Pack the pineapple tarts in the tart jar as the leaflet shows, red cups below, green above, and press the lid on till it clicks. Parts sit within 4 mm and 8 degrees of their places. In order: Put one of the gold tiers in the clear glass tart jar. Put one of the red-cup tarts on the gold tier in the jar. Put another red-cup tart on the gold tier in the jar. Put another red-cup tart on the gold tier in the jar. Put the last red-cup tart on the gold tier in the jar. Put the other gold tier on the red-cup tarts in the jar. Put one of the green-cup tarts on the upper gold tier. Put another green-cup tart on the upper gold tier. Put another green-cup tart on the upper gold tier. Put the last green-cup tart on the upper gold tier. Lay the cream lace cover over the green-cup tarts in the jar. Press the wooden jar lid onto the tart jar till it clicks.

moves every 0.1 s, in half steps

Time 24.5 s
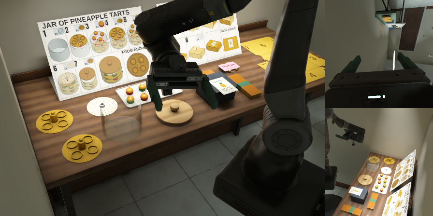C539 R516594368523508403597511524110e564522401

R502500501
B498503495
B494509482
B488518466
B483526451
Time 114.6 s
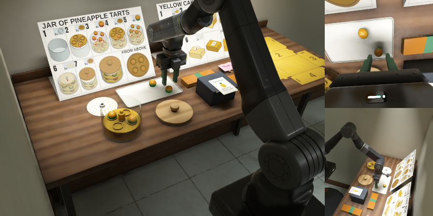C539 R513671503500600500588500548040e538555433

hold
hold
hold
R499500497
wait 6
R501516498
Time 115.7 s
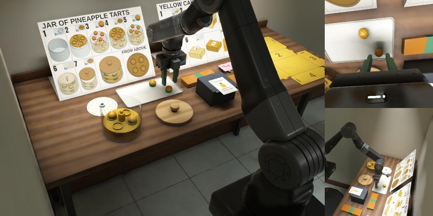C539 R513671503500600500588500548040e537555433

R501534498
R501538498
R501526498
R501512498
R501504498
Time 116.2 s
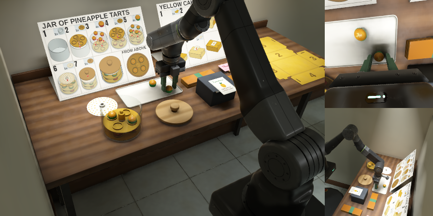C539 R513678502500600500588500548040e536559436

hold
hold
R501498498500500500493
hold
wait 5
R503498499500500500497
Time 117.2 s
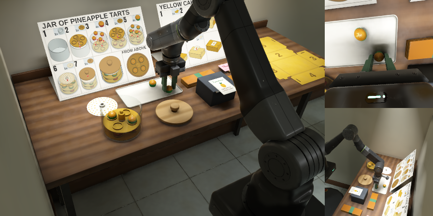C539 R513678502500600500588500548033e536559436

hold
hold
hold
hold
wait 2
R498476495
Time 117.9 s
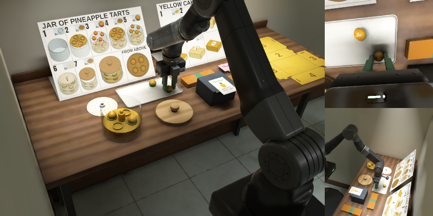C539 R513678502500600500588500548030e536559436

R491452485500502500500
R477436462500512500500
R461434438500524500500
R449440424500530500500
R446448417500530500500
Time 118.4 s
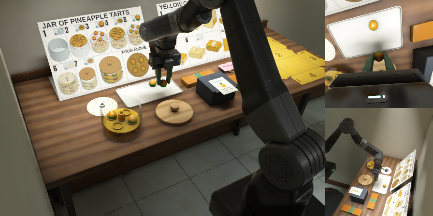C539 R505663491500600500594500535030e536548424

R445456414498530499500
R443460413498530499500
R443464413500528500500
R442466411500528500500
R443470409500530500500
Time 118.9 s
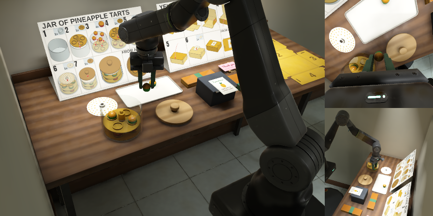C539 R489653467500600500600500508030e533539407

R442474411500530500500
R443480409499530502500
R440486410497530501500
R443494413497528501500
R450504423500524500500
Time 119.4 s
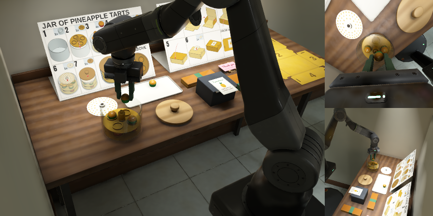C539 R473649443501600500598499480030e529536394

R469514446500516500500
R486518472499508502500
R498512490
hold
hold
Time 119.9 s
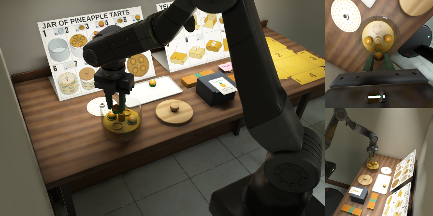C539 R468652435500600500596500472030e527537391

hold
R502498501
hold
R504498502
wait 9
R503498497
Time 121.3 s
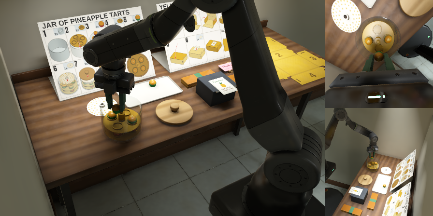C539 R468652436500600500596500472030e527537391

hold
hold
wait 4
R503520499
R503544499
R503560499
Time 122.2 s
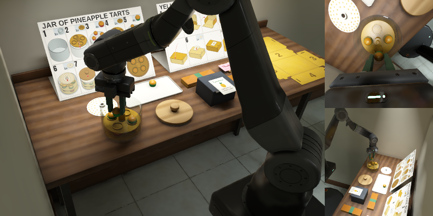C539 R468657435500600500596500472030e524539392

R504564500
R504552500
R503532499
R503514499
hold
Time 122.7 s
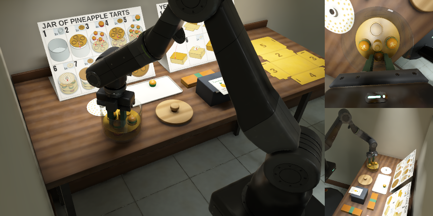C539 R468669435500600500596500472030e518544395

hold
R503498499500500500510
hold
hold
hold
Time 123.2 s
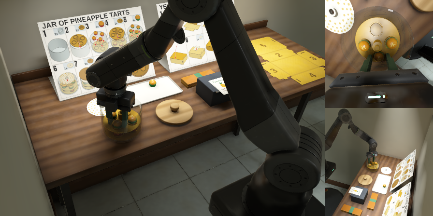C539 R468669435500600500596500472040e518544395

R503494499
R502476501
R503454503
R509438515
R516436535
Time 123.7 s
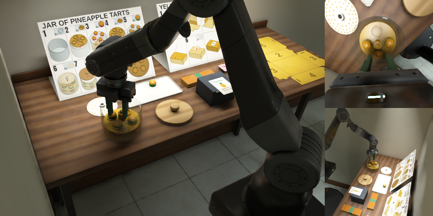C539 R469659438500600500596500472040e523540393

R526452563
R533472586
R537488598
R538498601
R539504599
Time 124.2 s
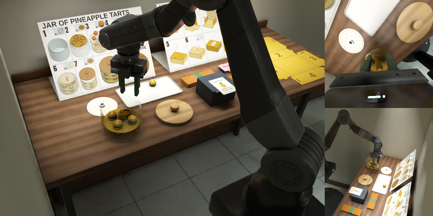C539 R478654462500600499596500472040e527541404

R538506596
R538512596
R537514598
R538518596
R539522594
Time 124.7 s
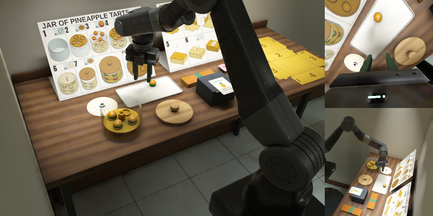C539 R487658489500600499596500472040e528549420

R537526593
R535530593
R532538583
R527540570
R518536545
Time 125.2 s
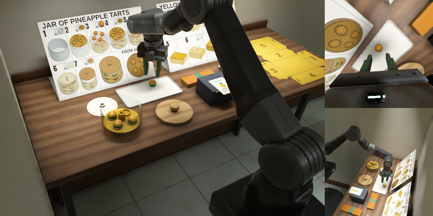C539 R495668511500600499596500472040e529563436

R509526521
R502512505
R502502501
hold
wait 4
R499498497
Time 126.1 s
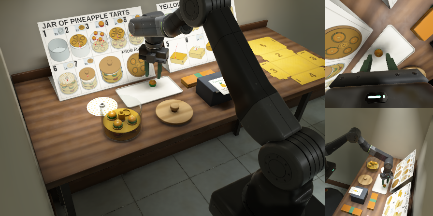C539 R496670513500600500596500472040e529566439

hold
hold
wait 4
R501518498
R502536496
R502538496
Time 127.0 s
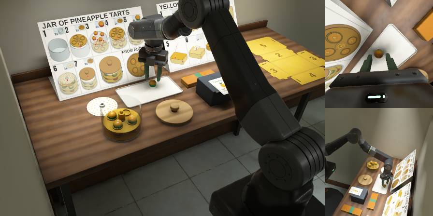C539 R496675512500600500596500472040e528568439

R501526498
R503514499
hold
hold
R501498498
R501498498500500500492
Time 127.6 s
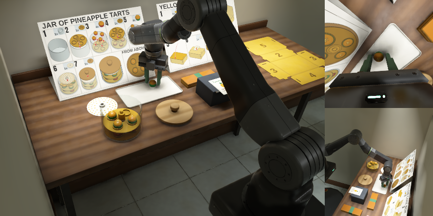C539 R496678512500600500596500472040e527570440

hold
hold
hold
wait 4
R501500498502500501497
hold
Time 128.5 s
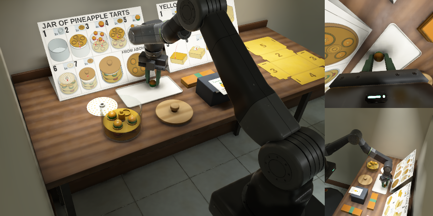C539 R496679512500600500596500472032e527570440

R501498498500500500500
hold
hold
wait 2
R502478496
R500474496
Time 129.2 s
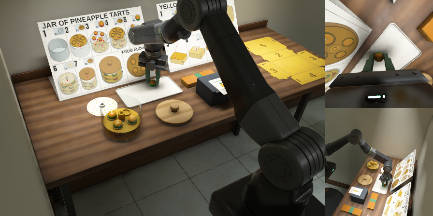C539 R496677512500600500596500472029e527569440

hold
R501498498
hold
hold
R496492488
R492484473
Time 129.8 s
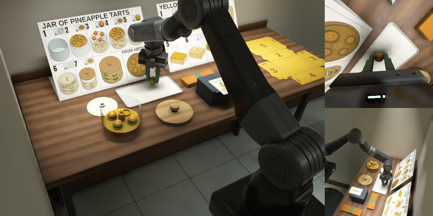C539 R495675511500600500596500472029e528567439

R483470452
R476460433
R470452422
R469452418
R470454416
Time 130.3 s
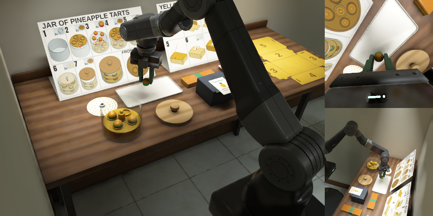C539 R489665494500600500596500472029e527555426

R470456416
R470456416
R468458415
R468460415
R469464413
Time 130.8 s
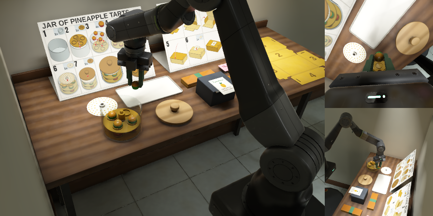C539 R480654471500600501596500472029e528544410

R470472416
R472484423
R481498442
R490510468
R497512486
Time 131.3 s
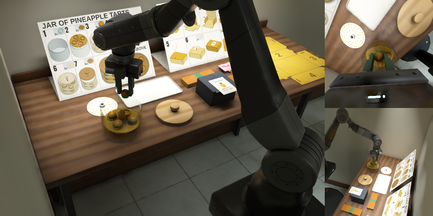C539 R473651454500600501596500472029e527540400

hold
R503500499
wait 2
R503498499
hold
R504498500
hold
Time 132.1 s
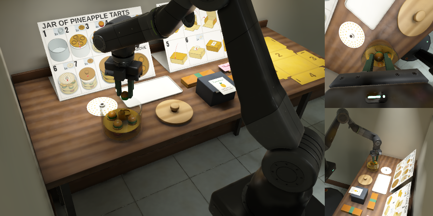C539 R473652453500600500596500472029e527540400

hold
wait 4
R503520499
R501544498
R501562498
R503564499
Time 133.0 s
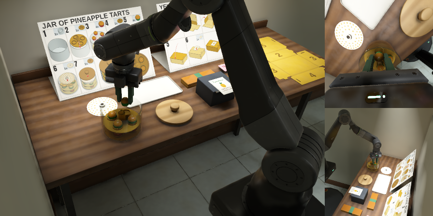C539 R473660453500600500596500472029e523543402

R503550499
R503532499
R503514499
hold
hold
